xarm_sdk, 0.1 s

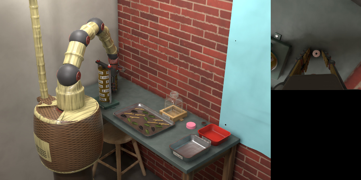R 634 337 785, 0 0 -100, 91 42 0, 46. Base. Camera -989 -1632 2046, 61 65 -45, 73 -68 0
arm.set_servo_cartesian([634.3, 336.7, 785.3, 179.9, 0.3, 115.1])
arm.set_gripper_position(296)
base.move(0.0, 0.0, 0.0)

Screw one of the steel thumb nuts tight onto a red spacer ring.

arm.set_servo_cartesian([634.2, 336.7, 785.5, 179.9, 0.4, 115.1])
arm.set_gripper_position(121)
base.move(-0.1, 0.1, 0.0)
